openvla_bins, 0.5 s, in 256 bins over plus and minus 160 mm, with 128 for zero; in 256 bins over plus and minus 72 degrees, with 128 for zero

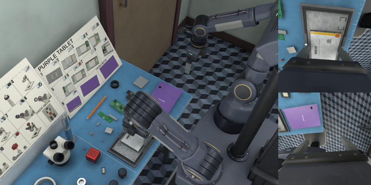R 249 -136 1538, -2 60 80, 55 -67 51, 110. L -15 196 1507, -1 60 80, 83 45 -32, 92. Base. Camera 2161, 2 -60 -80

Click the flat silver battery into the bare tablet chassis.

128 128 128 128 128 128 255 128 129 130 128 128 128 200 128 128 128
